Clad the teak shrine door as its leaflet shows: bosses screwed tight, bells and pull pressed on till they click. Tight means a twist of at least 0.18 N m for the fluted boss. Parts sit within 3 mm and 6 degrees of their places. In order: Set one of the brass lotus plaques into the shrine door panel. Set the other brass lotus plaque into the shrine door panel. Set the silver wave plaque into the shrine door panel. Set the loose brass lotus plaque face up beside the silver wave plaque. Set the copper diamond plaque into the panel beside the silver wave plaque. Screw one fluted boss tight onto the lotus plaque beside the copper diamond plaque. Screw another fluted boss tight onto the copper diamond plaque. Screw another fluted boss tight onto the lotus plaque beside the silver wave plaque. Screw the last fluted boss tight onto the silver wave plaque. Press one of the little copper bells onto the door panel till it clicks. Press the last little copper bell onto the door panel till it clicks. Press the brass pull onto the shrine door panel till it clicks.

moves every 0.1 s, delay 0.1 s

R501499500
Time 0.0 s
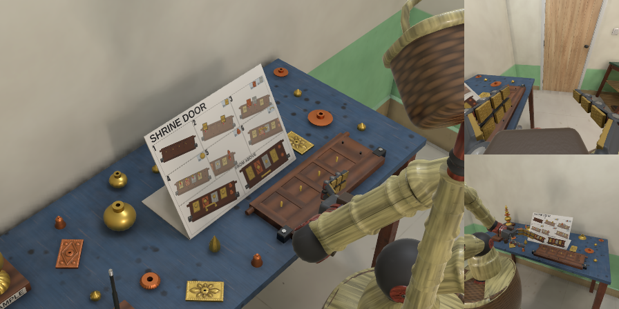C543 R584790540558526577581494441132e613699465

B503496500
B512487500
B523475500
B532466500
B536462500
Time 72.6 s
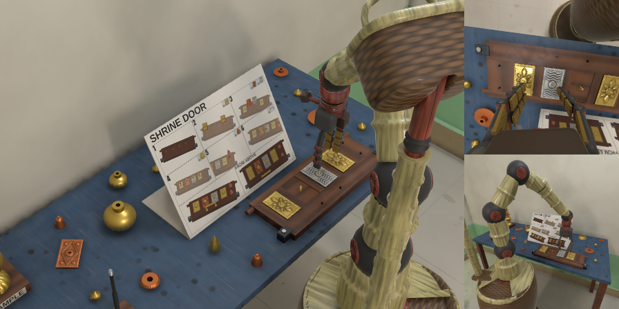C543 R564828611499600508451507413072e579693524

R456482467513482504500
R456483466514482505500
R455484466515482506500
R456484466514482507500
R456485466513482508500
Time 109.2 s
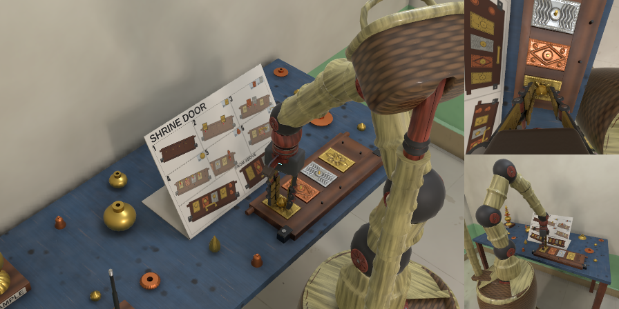C543 R536838579500600501591500459033e573694517

R501498500500443501500
R501499500500443500500
R501499500500443500500
R501499500500444500500
R501498500500444500500
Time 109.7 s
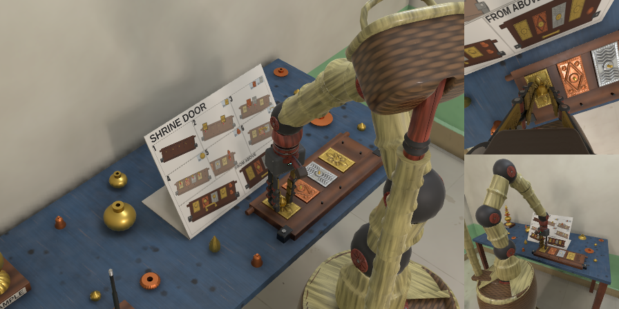C543 R537838579500600501582500557033e573694517

R501499499500443500500
R501499500500443500500
R501499500500443500500
R501498500500444501500
R501499500500444501500
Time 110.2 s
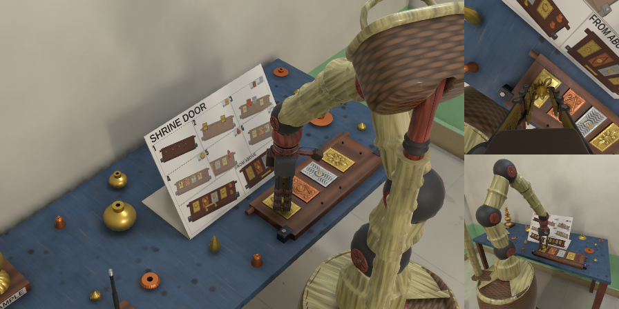C543 R537838579500600501494499600033e573694517

R501499500500443500500
R500499500500443500500
R500498500500447500500
R500498499500466500500
hold
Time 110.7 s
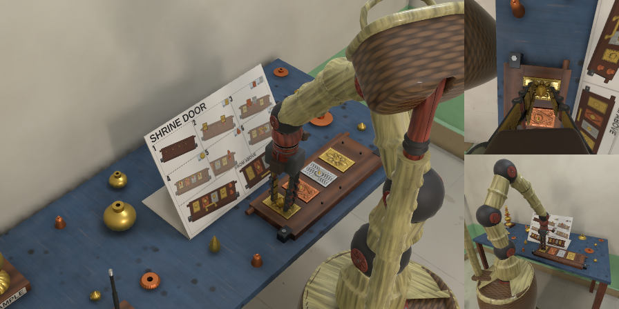C543 R537837579500600500412500548033e573694518

R501499499
R501499500500500501481
hold
hold
R501499499
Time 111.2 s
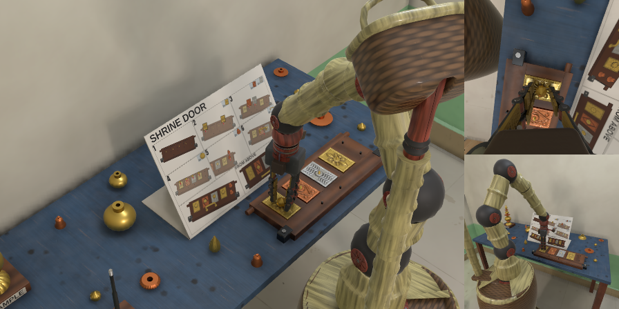C543 R537838579500600500412499547033e573694518

hold
hold
hold
hold
hold
hold
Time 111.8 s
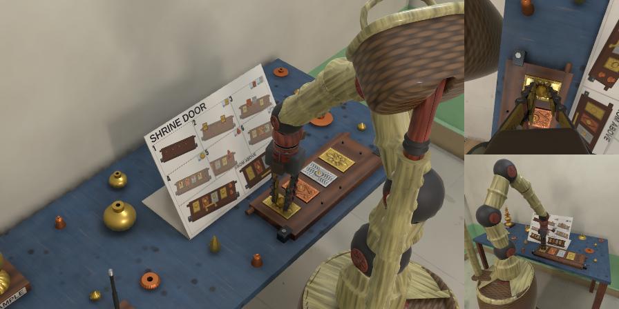C543 R537838579500600500412499547024e573694518

R501498500500504500500
R501498499500523499500
R501498499500544499500
R501499499500554499500
R501499499500556500500
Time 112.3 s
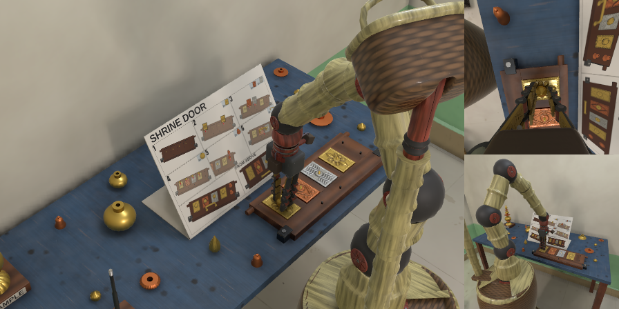C543 R537838579500600501439499579024e573694518

R501499499500557500500
R501499499500557500500
R501499498500557500500
R501499498500557500500
R501499498500557500500
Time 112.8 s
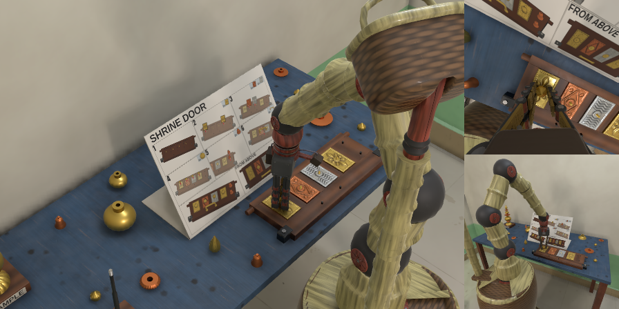C543 R537838579500600501536499593024e573694517

R500499498500556500500
R500499498500556499500
R500499498499557499500
R500499498500557500500
R500499498500557500500
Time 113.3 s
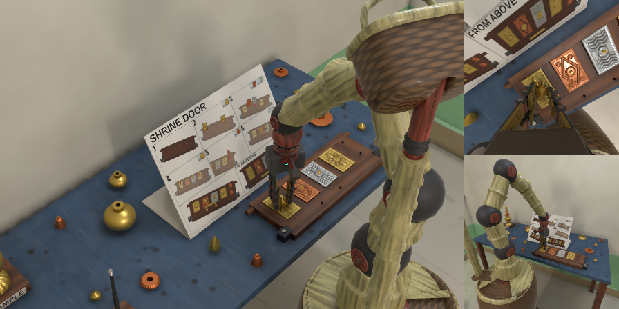C543 R537838579500600501599500517024e573694518

R500499498500557500500
R499499499500557500500
R499499499500556500500
R499499499500556500500
R499499499500557500500
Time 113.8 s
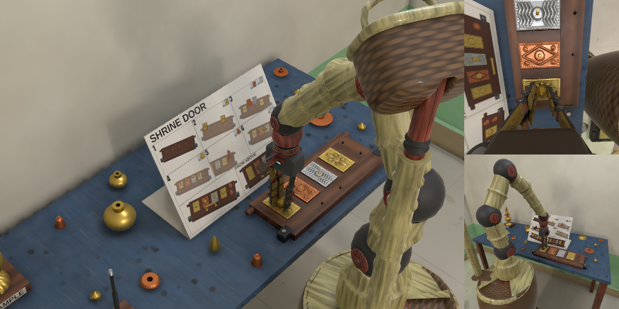C543 R537838579500600501566501425024e573694517

R499499499500557500500
R499499499500557500500
R499499500500557500500
R500499500500557500500
R500499500500553500500
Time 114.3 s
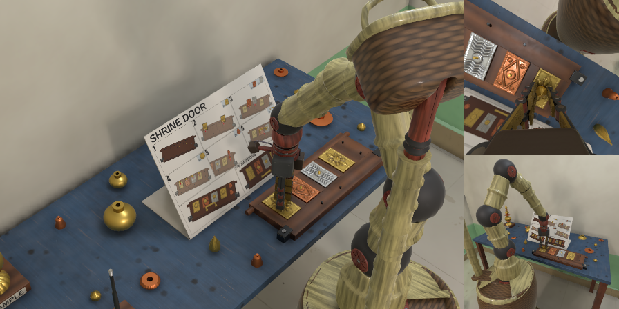C543 R537838579500600501469501405024e573694518

R500499500500534500500
hold
R500499500500502500500
hold
R500499500500500500510
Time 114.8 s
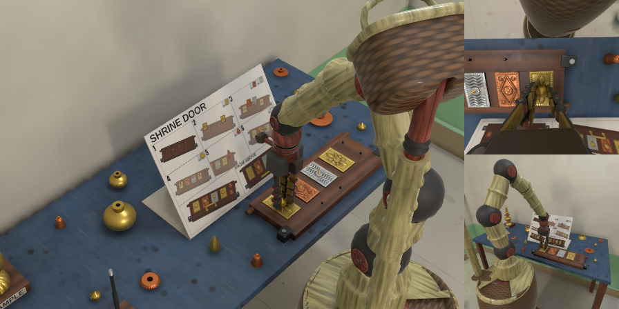C543 R537838579500600501434501425024e573694518

R500499500500499500509
hold
hold
R500499500500500500500
hold
R501498499500496500500
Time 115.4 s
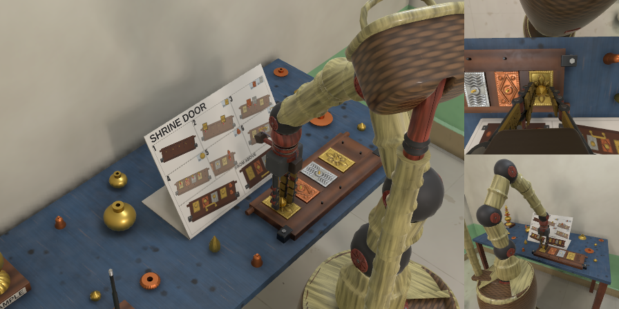C543 R536838579500600501434501425033e573694518

R501499499500477500500
R500499499500456501500
R500499499500446501500
R501499499500444500500
R501499499500443500500
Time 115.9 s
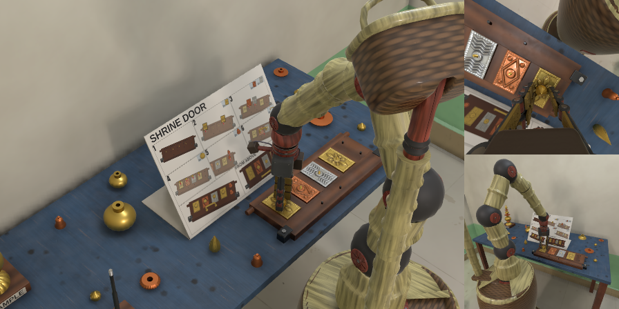C543 R536838579500600501500501400033e573694518

R501499499500443500500
R501498499500443500500
R501498499499443500500
R501499499499444501500
R501499499500444501500
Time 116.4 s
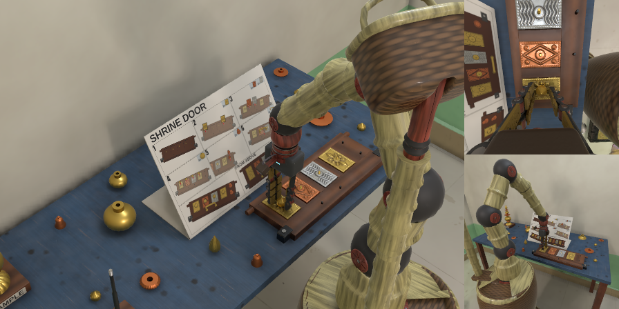C543 R536838579500600501581500441033e573694518

R502499499500443500500
R501498500500443500500
R501499500500443500500
R501499500500444501500
R501499499500444501500
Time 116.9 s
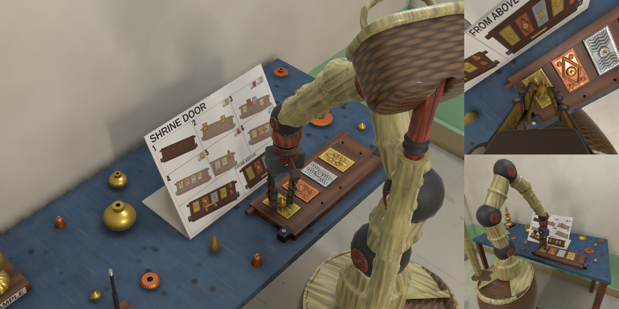C543 R537838579500600501592500539033e573693518

R501498500500443500500
R501498500500443500500
R501499500500443500500
R501499500500443500500
R501499500500443500500
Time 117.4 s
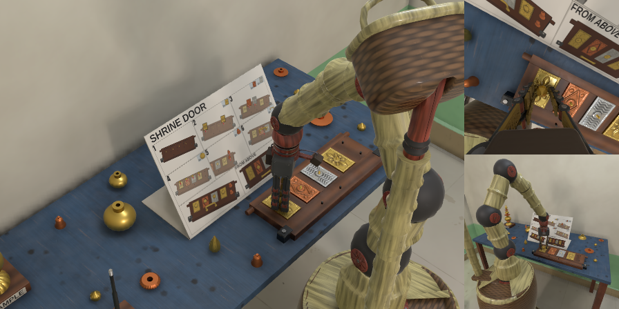C543 R537838579500600501514499599033e573693518

R500499500500444501500
R500499500500444501500
R501499500500444500500
R501499500500447500500
R500499499500466500500
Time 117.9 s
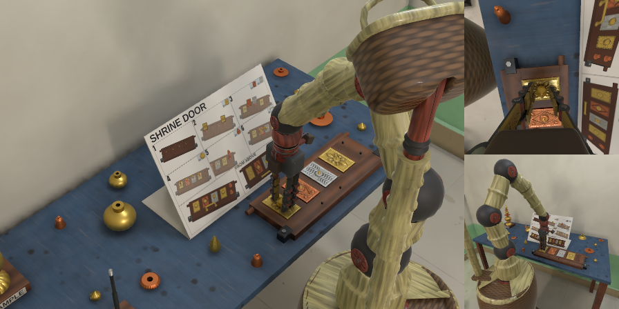C543 R537838579500600500423500564033e573694518

R500499499500487500500
hold
R501499499500500501481
hold
hold
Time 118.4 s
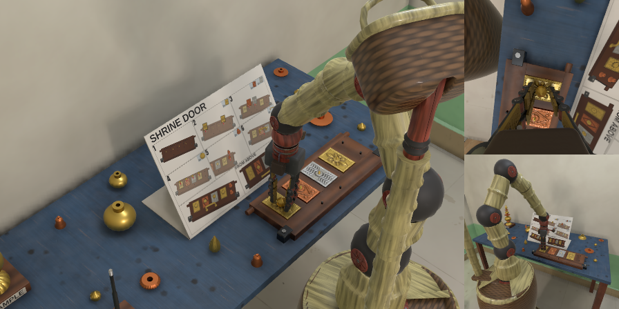C543 R537838579500600500412499547033e573694518

hold
hold
hold
hold
hold
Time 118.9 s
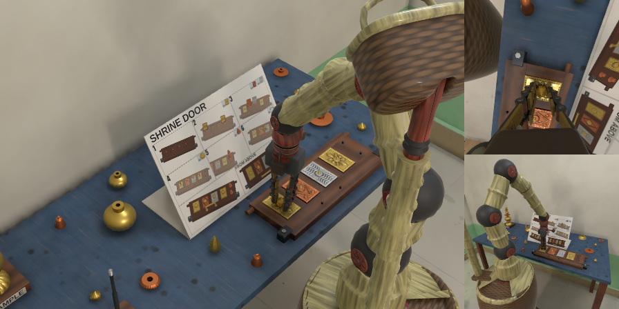C543 R537838579500600500412499547025e573694518

hold
hold
R501498500500504500500
R501498500500522499500
R501498499500543499500
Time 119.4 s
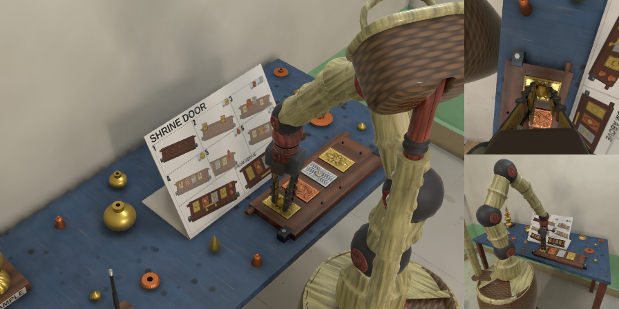C543 R537838579500600500418499558024e573694518

R501498499500553499500
R501498499500555500500
R501498499500556500500
R501498499500556499500
R501498498500556499500
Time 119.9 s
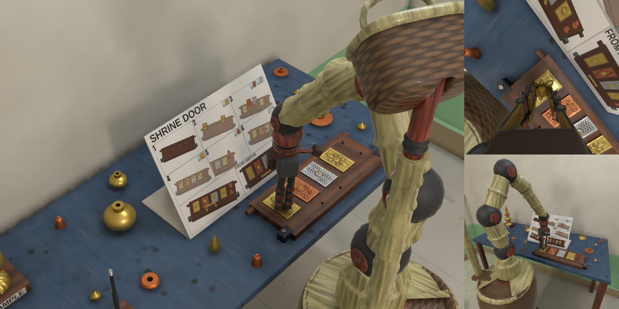C543 R537838579500600501504499600024e573694518

R501498498500555500500
R501498498500555500500
R501498498500556500500
R500498498500556500500
R500498498500556500500
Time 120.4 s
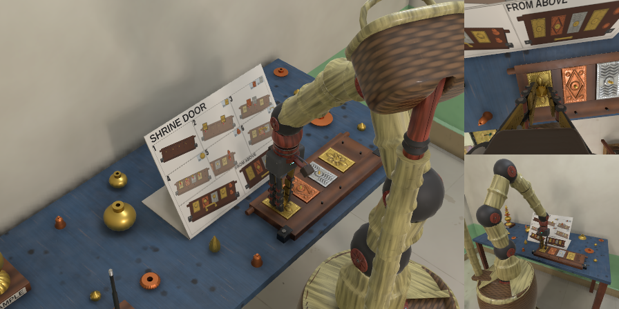C543 R537838579500600501581499559024e573693518

R500499498500556500500
R500499498500556500500
R500499498500556500500
R499499498500556500500
R499499498500556500500
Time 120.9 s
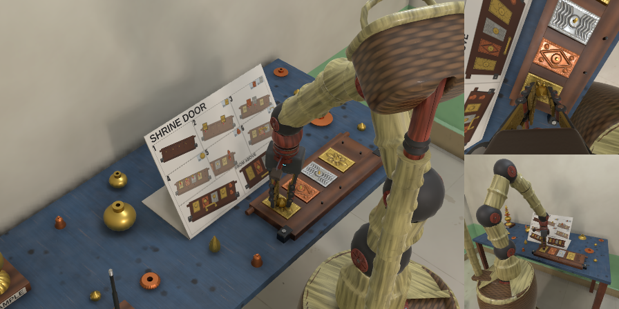C543 R537838579500600501593501462024e573693518

R499499499500556500500
R499499499500556500500
R499499499500552500500
R500499499500534500500
R500499499500514500500
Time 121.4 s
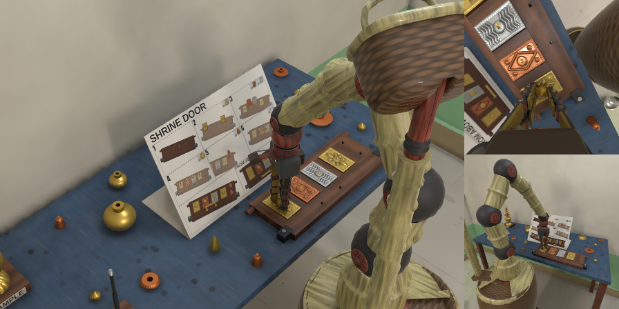C543 R536838579500600501524501403025e573694518

hold
hold
R500499499499509500500
R500499499499517500500
R500499499500521500500
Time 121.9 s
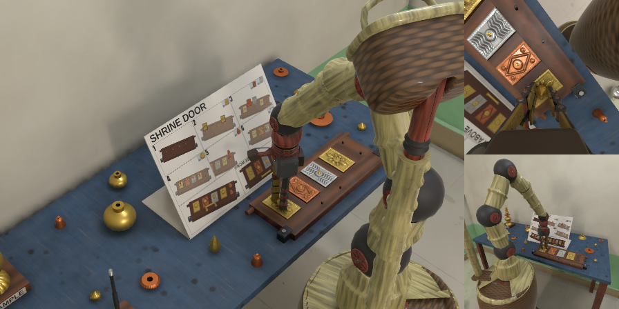C543 R536838579500600501511501401024e573694518

R500499499500521500500
R500499499500513500500
hold
R500499499500502500500
hold
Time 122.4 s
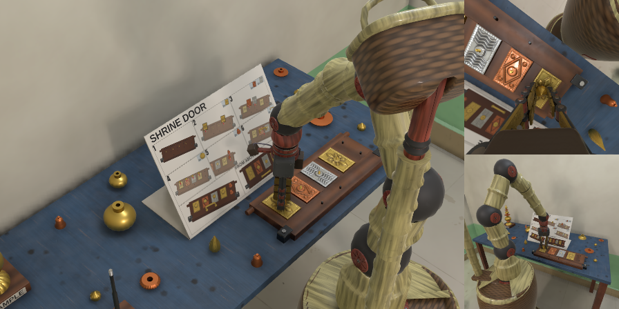C543 R536838579500600501489501401024e573694518

hold
R500499499500500500512
hold
hold
hold
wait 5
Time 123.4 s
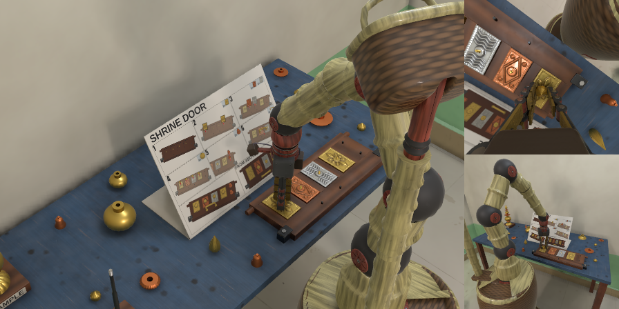C543 R536838579500600501488501401028e573694518

hold
R500497500500500500504
R500488500
R498477499500498501500
R485470490502490502500
